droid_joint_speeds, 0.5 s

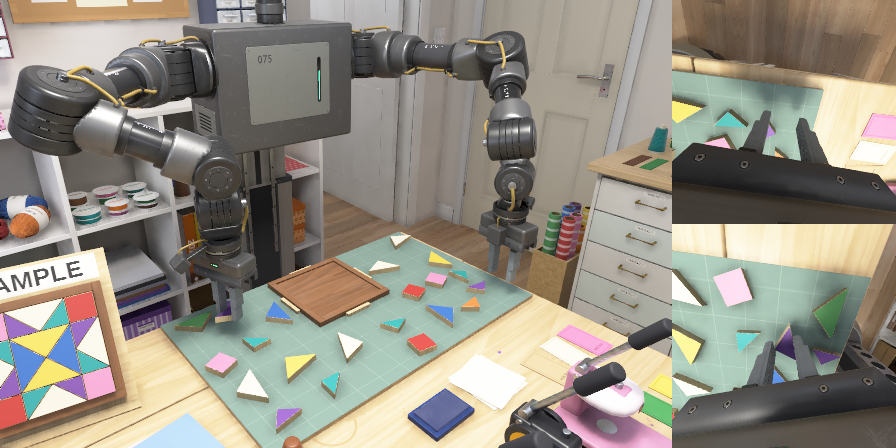R joints 94 46 -120 123 -65 -12 50, 407 -310 62, 1 0 -100, -91 -41 0, 26. L joints 95 18 -126 76 -57 12 58, 601 227 56, 1 1 -100, 100 -3 1, 37. Torso joints 758. Base. Camera 1165 -604 604, -74 52 -42, 58 82 0

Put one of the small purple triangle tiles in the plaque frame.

[-0.05, -0.73, 0.11, -0.13, -0.04, 0.07, 0.03, 0.82, 0.01, -0.04, 0.04, 0.14, -0.02, -0.08, 0.08, 0.66, 0.000, 0.000, 0.000, 0.000]
